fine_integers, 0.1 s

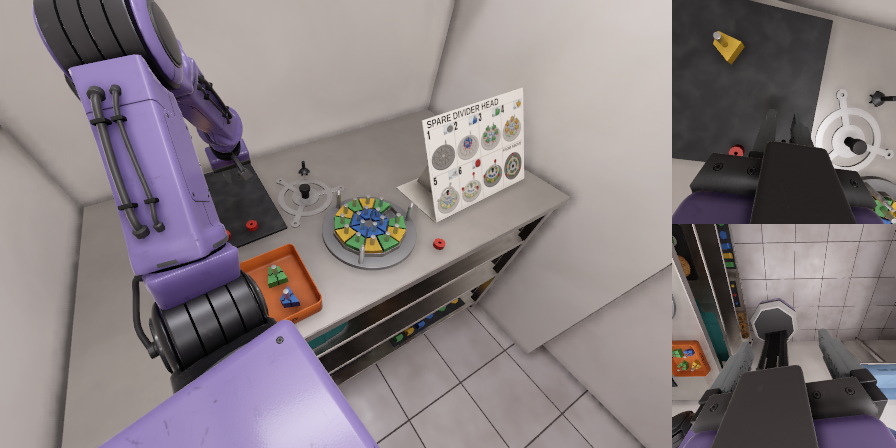R 388 -170 385, 0 0 -100, 0 -100 0, 94. L 260 739 134, 7 40 -91, 99 -16 0, 23. Base. Head 52 48. Camera 99 62 629, 41 53 -74, 79 -62 0
38802,-17018,38474,-31392,-20,-5,9400,26013,73858,13447,-21642,-18347,-4635,2350,0,0,0,9063,8375

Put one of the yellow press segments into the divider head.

38802,-17004,38473,-31399,-13,-5,9400,21797,79372,13440,-21973,-18284,-4347,2350,-3,-1,4,9055,8373
